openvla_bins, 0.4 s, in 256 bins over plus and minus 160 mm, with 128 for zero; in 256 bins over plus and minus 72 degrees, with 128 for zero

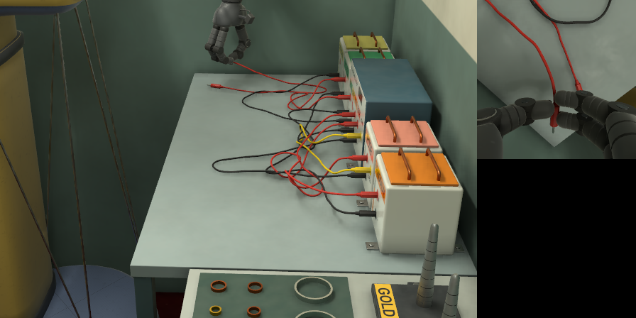R -30 -287 2043, -6 92 40, -73 23 -65, 0, tips 0 -14 158, 15 6 160, -15 11 160. Base. Camera 682, 0 -90 -43

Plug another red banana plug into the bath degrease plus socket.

166 110 113 129 187 154 0 128 129 127 128 126 127 128 127 127 128 128 128
